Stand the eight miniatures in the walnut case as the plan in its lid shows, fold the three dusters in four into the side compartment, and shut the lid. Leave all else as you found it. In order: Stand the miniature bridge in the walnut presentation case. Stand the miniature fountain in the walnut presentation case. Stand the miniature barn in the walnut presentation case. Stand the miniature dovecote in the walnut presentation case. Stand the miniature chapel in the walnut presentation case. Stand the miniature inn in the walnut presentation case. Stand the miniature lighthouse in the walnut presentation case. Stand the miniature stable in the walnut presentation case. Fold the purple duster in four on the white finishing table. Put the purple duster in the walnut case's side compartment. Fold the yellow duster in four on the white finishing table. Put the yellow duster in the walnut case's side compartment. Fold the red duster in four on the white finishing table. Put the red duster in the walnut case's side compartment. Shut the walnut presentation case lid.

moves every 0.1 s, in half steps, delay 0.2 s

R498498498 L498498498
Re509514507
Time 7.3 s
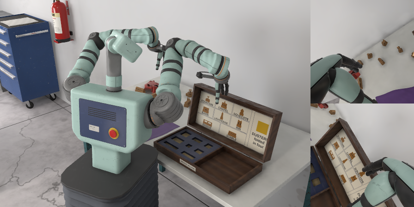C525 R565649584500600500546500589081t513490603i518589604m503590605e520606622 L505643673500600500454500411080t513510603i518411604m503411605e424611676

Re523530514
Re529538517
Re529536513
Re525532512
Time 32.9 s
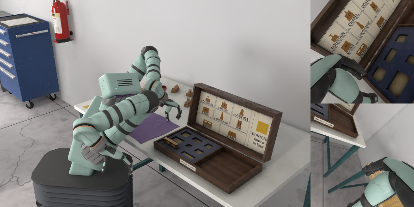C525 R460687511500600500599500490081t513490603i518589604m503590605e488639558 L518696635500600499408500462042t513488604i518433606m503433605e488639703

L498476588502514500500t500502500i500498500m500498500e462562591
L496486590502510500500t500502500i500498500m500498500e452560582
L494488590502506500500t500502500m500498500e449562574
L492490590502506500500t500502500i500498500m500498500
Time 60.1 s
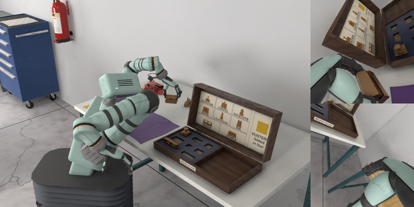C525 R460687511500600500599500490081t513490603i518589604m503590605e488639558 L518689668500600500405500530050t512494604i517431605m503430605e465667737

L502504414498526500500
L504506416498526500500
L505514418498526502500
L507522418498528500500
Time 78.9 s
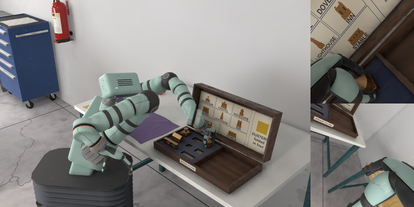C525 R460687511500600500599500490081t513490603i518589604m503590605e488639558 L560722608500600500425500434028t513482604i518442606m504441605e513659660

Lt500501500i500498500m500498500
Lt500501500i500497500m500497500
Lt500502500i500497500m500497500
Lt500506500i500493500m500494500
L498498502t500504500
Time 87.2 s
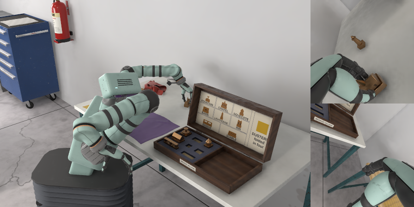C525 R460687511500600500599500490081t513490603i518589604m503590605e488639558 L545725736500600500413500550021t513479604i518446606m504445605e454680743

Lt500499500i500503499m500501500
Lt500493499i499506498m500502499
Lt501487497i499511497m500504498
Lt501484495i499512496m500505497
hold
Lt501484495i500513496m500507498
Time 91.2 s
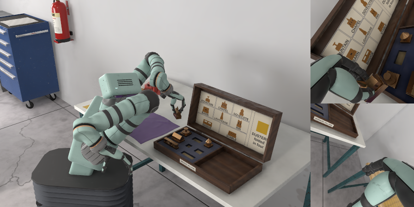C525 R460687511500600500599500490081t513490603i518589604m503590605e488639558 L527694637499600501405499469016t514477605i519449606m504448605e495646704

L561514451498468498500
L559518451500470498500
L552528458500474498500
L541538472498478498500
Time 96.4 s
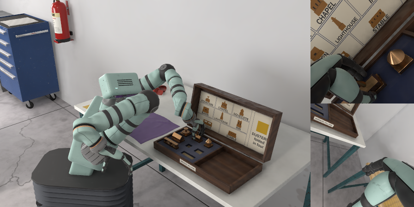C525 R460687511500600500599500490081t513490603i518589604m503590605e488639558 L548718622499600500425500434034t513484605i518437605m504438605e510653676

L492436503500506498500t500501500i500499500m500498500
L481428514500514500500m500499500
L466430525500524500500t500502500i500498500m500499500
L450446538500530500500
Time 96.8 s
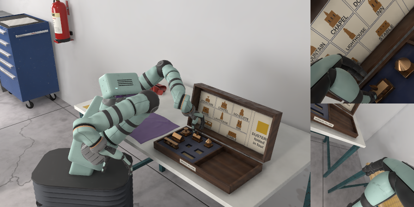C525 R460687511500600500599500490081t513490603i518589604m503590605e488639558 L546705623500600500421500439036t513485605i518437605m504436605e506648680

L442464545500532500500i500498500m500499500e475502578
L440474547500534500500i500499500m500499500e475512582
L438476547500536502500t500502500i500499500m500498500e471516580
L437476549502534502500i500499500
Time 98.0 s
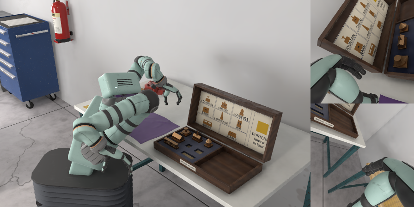C525 R460687511500600500599500490081t513490603i518589604m503590605e488639558 L518690664500600500400500499045t513490605i518432605m503432605e471663733

L504494593500510500500i500499500
L520498588502508500500i500499500m500499500
L537502582502504500500t500501500m500499500
L552504575i500499500e490516505
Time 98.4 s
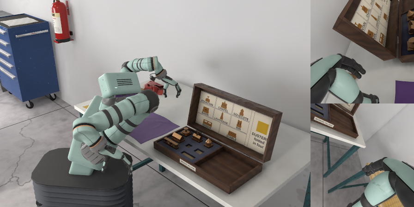C525 R459687511500600500599500490081t513490603i518589604m503590605e488639558 L519689684500600499400500507048t513491605i518430605m503430605e454673741

L558506569t500502500i500499500m500499500
L560508566i500499500m500499500
L562508568i500498500m500498500
L562508568i500499500m500499500
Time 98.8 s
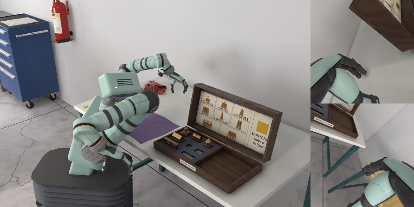C525 R460687511500600500599500490081t513490603i518589604m503590605e488639558 L532691700499600499400499508050t513492605i518429605m503429605e452675742

L560508566t500501500i500499500m500499500
L562508566m500499500
L565510564t500501500i500499500
L565512560
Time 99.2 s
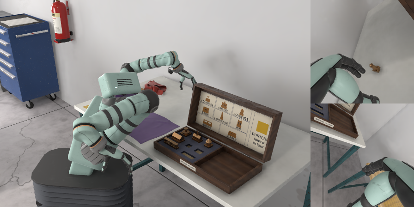C525 R460687511500600500599500490081t513490603i518589604m503590605e488639558 L546694716499600499400499508052t513493605i518428605m503428605e457673741

L567516556t500501500i500499500m500499500
L572520551
L574524549
L572526547
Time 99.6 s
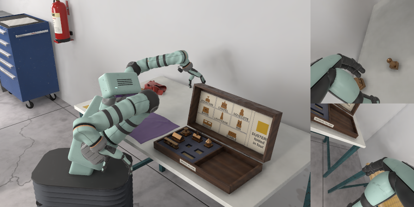C525 R460687511500600500599500490081t513490603i518589604m503590605e488639558 L561698729499600499400499508054t513494605i518427605m503427605e467671738

L572526545
L567524540
L559520535t500501500i500499500e578508457
L552516529e577514453
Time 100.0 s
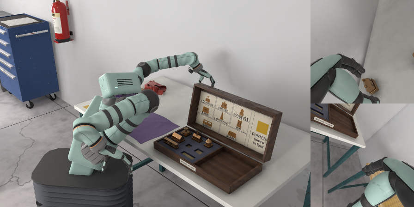C525 R460687511500600500599500490081t513490603i518589604m503590605e488639558 L576704740499600499400499508054t513494605i518427605m503427605e482671732

L542510522e575522452
L533508515e567524452
L523506508
L510502501
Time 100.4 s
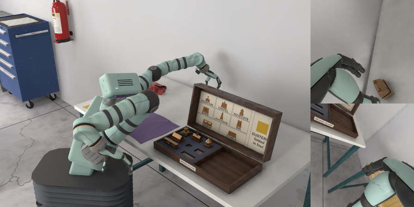C525 R460687511500600500599500490081t513490603i518589604m503590605e488639558 L586708747500600499400500508055t513495605i518427605m503427605e497675722

hold
hold
hold
hold
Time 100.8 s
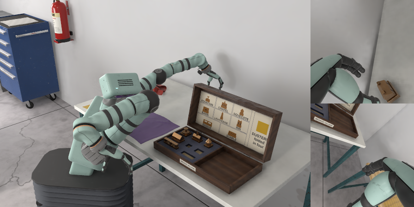C525 R460687511500600500599500490081t513490603i518589604m503590605e488639558 L587709748500600500400500507055t513495605i518426605m503427605e500676719

hold
hold
L495496491
hold
hold
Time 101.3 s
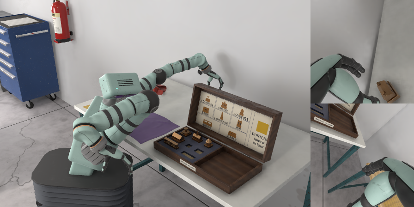C525 R460687511500600500599500490081t513490603i518589604m503590605e488639558 L588709747500600500400500507055t513495605i518426605m503427605e500676720

hold
L496504496500504500500
L495514493500506500500i500501500
L495524491500508500500t500496500i500504500m500502500
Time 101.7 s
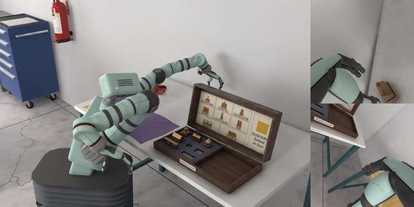C525 R460687511500600500599500490081t513490603i518589604m503590605e488639558 L588709747500600500400500508055t513495605i518426605m503427605e500676720

L495530491502510498500t500499500i500502500m500501500e497524512
L495536493502508498500t500497500i500502500m500501500
L494536495500504500500t500492500i500505500m500504500
L494532495t500499500i500502500m500501500
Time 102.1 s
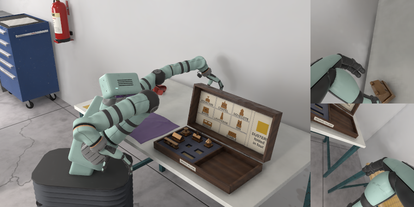C525 R460687511500600500599500490081t513490603i518589604m503590605e488639558 L587716746500600500401500514052t513493605i518429605m503428605e497680723

L496526496i500499500
L496518498
L496512496i500498500
L496504496
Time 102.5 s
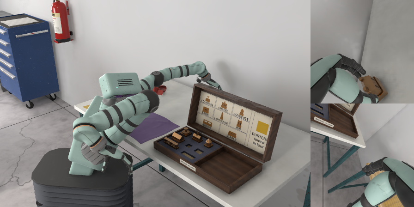C525 R460687511500600500599500490081t513490603i518589604m503590605e488639558 L587723746500600500401500515048t513491605i518430605m503429605e497682724

hold
L496496498
hold
Lt500498500i500503500m500503500
Lt500496500i500505500m500505500
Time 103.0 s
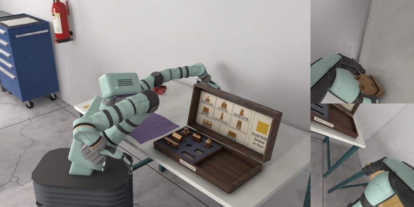C525 R460687511500600500599500490081t513490603i518589604m503590605e488639558 L587725746500600500401500515049t513491605i518430605m503429605e496683725

Li500505500m500505500
Lt500496500i500505500m500505500
Lt500496500i500505500m500505500
Lt500496500i500505500m500505500
Lt500496500i500505500m500505500
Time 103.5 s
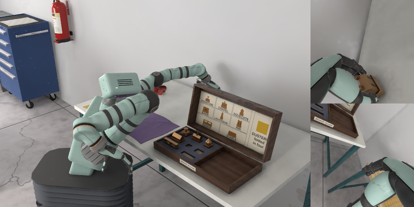C525 R460687511500600500599500490081t513490603i518589604m503590605e488639558 L587725746500600500401500515038t513487605i518436605m503436605e496683725

Lt500495500i500505500m500505500
Lt500495500i500505500m500505500
Lt500496499i500502499m500501499
Lt500490498i500505499m500502499
Lt501484496i499509497m500504498
Lt501483496i499510498m500505499
Lt501483496i499511497m500507498
hold
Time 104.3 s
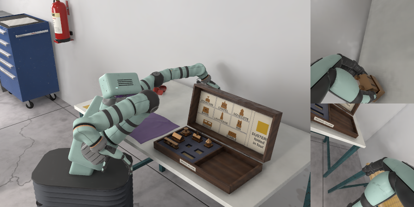C525 R460687511500600500599500490081t513490603i518589604m503590605e488639558 L587725746500600500401500515029t513483604i518441605m503440605e496683725

hold
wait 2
L496494500
hold
hold
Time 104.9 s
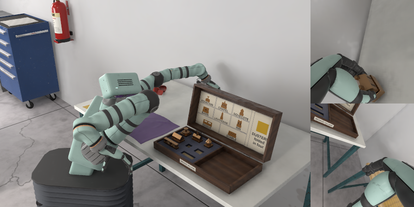C525 R460687511500600500599500490081t513490603i518589604m503590605e488639558 L587725746500600500401500515029t513483604i517441605m503441605e497683725

hold
L494484495
L494472495
L492458495
L489446491
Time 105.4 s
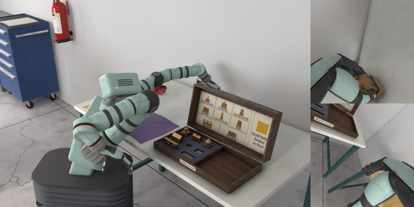C525 R460687512500600500599500490081t513490603i518589604m503590605e488639558 L587724746500600500401500515029t513483605i517441605m503441605e496682725

L478434482
L464432475
L447444467500502500500
L435456458
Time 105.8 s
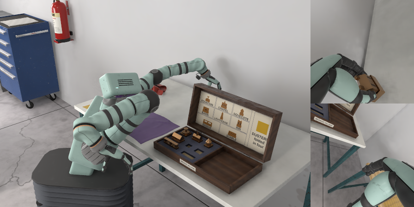C525 R460687511500600500599500490081t513490603i518589604m503590605e488639558 L584713744500600500401500515029t513483605i517441605m503441605e491676728

L430462454498504500500
L428464451
L428464451498504500500
L430462452
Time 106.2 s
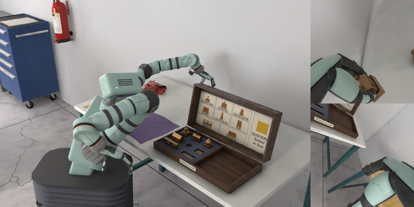C525 R460687512500600500599500490081t513490603i518589604m503590605e488639558 L571704735501600500401501517029t513483605i517441605m503441605e474672736

L432464452498504502500
L432468448500506502500
L433472444
L435474440498504502500
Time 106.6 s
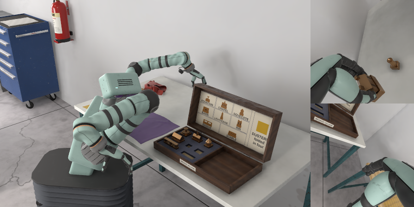C525 R460687511500600500599500490081t513490603i518589604m503590605e488639558 L556698725501600500402501519029t513483605i517441605m503441605e461672740

L437478438498506502500
L439480436500506502500e480506504
L440482434500506502500e484508505
L442482433498506502500
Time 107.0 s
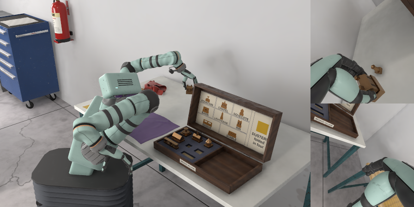C525 R460687511500600500599500490081t513490603i518589604m503590605e488639558 L543694712501600501403501522029t513483605i517441605m503441605e453673741

L442482433498506502500
L440482432
L440482434500504502500
L442482433500506502500
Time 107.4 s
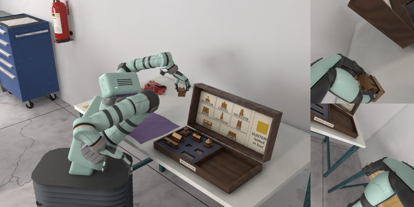C525 R460687511500600500599500490081t513490603i518589604m503590605e488639558 L531691698501600500403501526029t513483605i517441605m503441605e449674742

L448486427498508502500
L459488422498510502500
L473492417500514502500t500483496i500511498
L486496412500514502500
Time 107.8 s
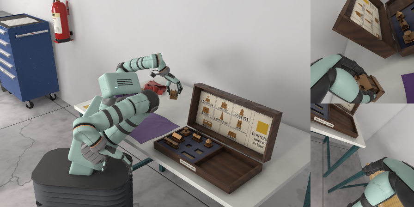C525 R460687511500600500599500490081t513490603i518589604m503590605e488639558 L519689683501600500405501530029t513483605i517441605m503441605e451672741

L494500411498516500500
L498500411498516500500
L500500412500516500500
L502500412500516500500e580474459
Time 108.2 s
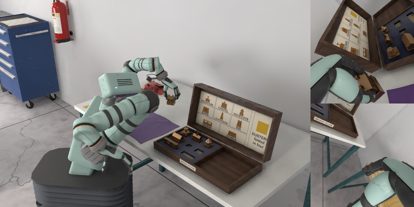C525 R460687511500600500599500490081t513490603i518589604m503590605e488639558 L517689665501600500408501540029t512483605i517441606m503441605e466668737

L506502412498516500500
L510502413498516500500
L519504417498514500500
L529506420498514500500
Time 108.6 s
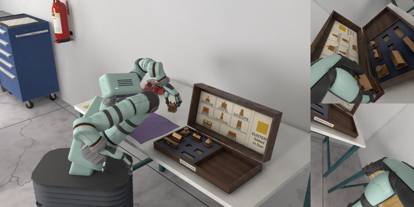C525 R460687511500600500599500490081t513490603i518589604m503590605e488639558 L518691646500600500414500550029t512483605i517441606m503441605e483662727

L537506423498514500500
L541506423498514500500
L543508426500512500500
L541508425500512498500
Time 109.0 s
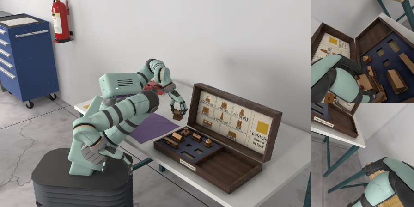C525 R460687511500600500599500490081t513490603i518589604m503590605e488639558 L526693629500600500419500559029t512483605i517441606m503441605e498661714

L541508425498514498500
L541508425498512498500
L541508427498512498500
L540512429498512500500
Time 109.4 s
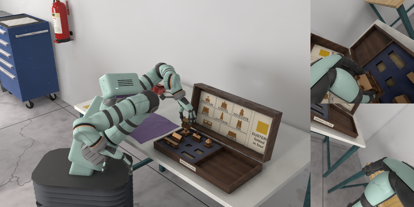C525 R460687511500600500599500490081t513490603i518589604m503590605e488639558 L535696613500600500425499567029t512483604i517441606m503441605e509663699

L536524439498512498500
L529538450498512498500
L519546472498508498500
L507550489498504498500
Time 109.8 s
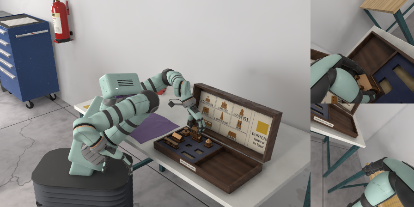C525 R460687511500600500599500490081t513490603i518589604m503590605e488639558 L544701598500600500432500573029t512483604i517441606m503441605e516669687

L500544498498504500500
L500534500
L500526500500502500500
L498518502
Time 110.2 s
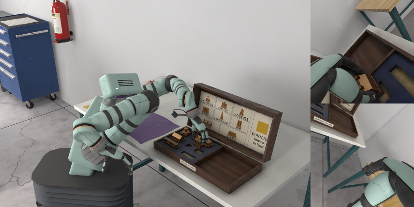C525 R460687511500600500599500490081t513490603i518589604m503590605e488639558 L546712596500600500435500576029t512483604i517441606m503441605e518676686

hold
hold
L498494500
Lt502483496i500511497
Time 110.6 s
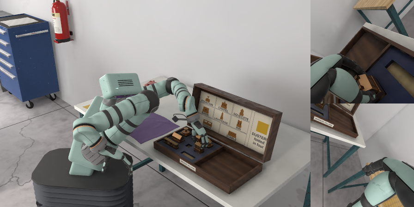C525 R460687511500600500599500490081t513490603i518589604m503590605e488639558 L546715596500600500435500576029t512483604i517441606m503441605e518677687

hold
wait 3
L498496504
L497496506
hold
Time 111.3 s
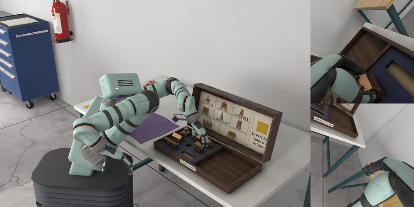C525 R460687511500600500599500490081t513490603i518589604m503590605e488639558 L546716595500600500435500576029t512483605i518441606m503441605e518677687

hold
hold
L500496500
L500500500
L498502500
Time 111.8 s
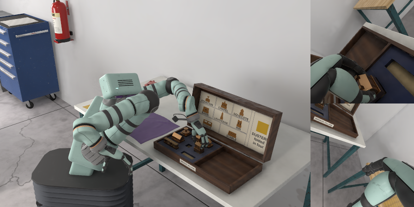C525 R460687511500600500599500490081t513490603i518589604m503590605e488639558 L546716596500600500435500576029t512483605i518441606m503441605e518678687

L498502502
L498502502
L498504502
L498502500
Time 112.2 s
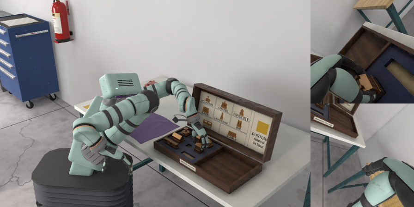C525 R460687511500600500599500490081t513490603i518589604m503590605e488639558 L546717596500600500435500576029t513483605i518442605m503441605e518679687

L498500500
L496498502
hold
hold
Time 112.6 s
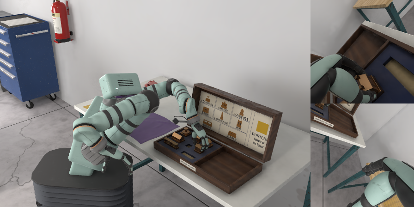C525 R460687511500600500599500490081t513490603i518589604m503590605e488639558 L546719596500600500435500576029t513483605i518442605m503441605e518679687

L498498500t501487498i500508498m500504499
Lt500496499i500503499m500501499
Lt500501500i500499500m500499500
Lt500501500i500499500m500499500
Lt500501500i500498500m500498500
L498496502t500502500i500497500m500497500
Lt500505500i500493500m500494500
Lt500506500i500493500m500494500
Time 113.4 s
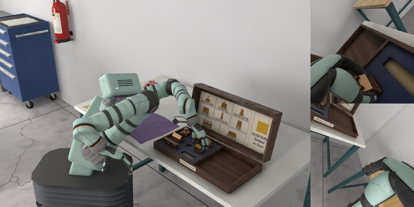C525 R460687511500600500599500490081t513490603i518589604m503590605e488639558 L546719596500600500435500576034t513486605i518439605m503438605e518679687

Lt500503500
hold
Lt500499500
hold
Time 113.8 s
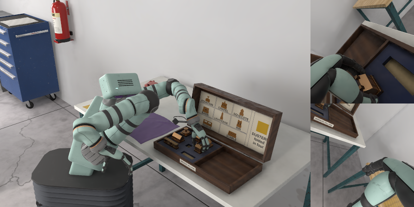C525 R460687511500600500599500490081t513490603i518589604m503590605e488639558 L546719596500600500435500576044t513489605i518432605m503433605e518679687

hold
L498484500
L498470500
L498452502500498498500
L496438504500496498500
L489428515500494500500
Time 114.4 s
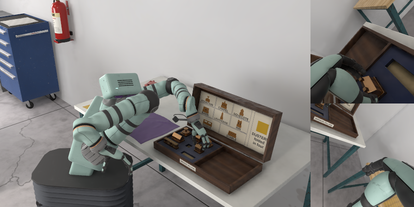C525 R460687511500600500599500490081t513490603i518589604m503590605e488639558 L546713596500600500435500576044t513489605i518432605m503433605e518676687

L479426530500492500500i500501500
L465444553500490500500
L456464570500490500500
L453476578500490500500
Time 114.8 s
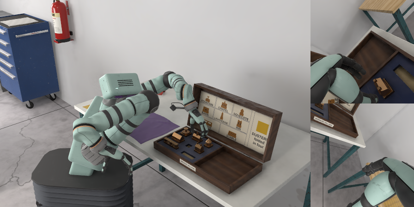C525 R460687511500600500599500490081t513490603i518589604m503590605e488639558 L542700602501600500430501572044t513489605i518433605m503433605e513668692

L451482580502488500500t500499500
L451484578502488502500
L451484578502490502500
L451482578502490502500
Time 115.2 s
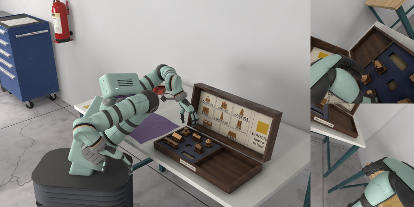C525 R460687511500600500599500490081t513490603i518589604m503590605e488639558 L532696620501600499424501565043t513489605i518433605m503433605e504664708

L451482580502490502500t500499500i500501500
L454484582502490502500m500501500
L460486583502490502500m501500500
L470486586502490502500m500501500
